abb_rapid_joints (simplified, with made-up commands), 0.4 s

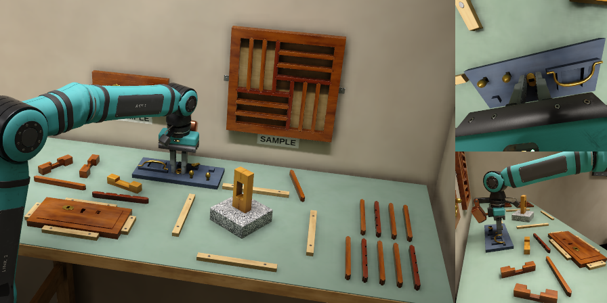R joints 45 11 95 0 74 -25, 553 -498 888, 0 -1 -100, 34 94 -1, 20. Camera -1019 -355 1777, 87 -16 -46, -16 -99 5
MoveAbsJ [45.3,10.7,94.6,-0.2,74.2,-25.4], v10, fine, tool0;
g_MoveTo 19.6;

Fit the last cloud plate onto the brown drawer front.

MoveAbsJ [45.0,7.2,94.8,-0.2,77.7,-11.9], v100, fine, tool0;
g_MoveTo 0.0;
